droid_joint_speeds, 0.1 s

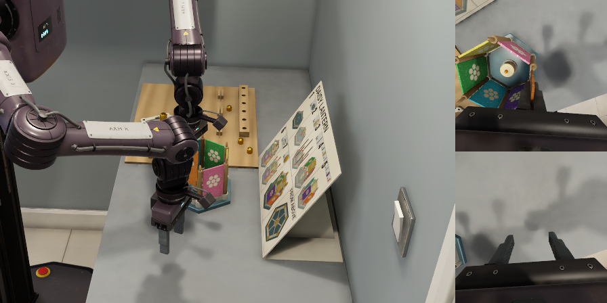R joints 66 44 -87 86 -74 -16 140, 481 -232 95, -1 0 -100, -19 -98 0, 64. L joints 90 9 -116 85 -64 2 146, 460 9 136, 0 0 -100, -35 -94 0, 2. Torso joints 852. Base. Camera 768 -1345 1123, -12 82 -57, 98 18 4

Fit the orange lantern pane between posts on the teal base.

[0.00, 0.00, 0.00, 0.00, 0.00, 0.00, 0.00, 0.42, -0.22, -0.08, -0.10, -0.22, 0.14, -0.10, -0.11, 1.00, 0.000, 0.000, 0.000, 0.00]
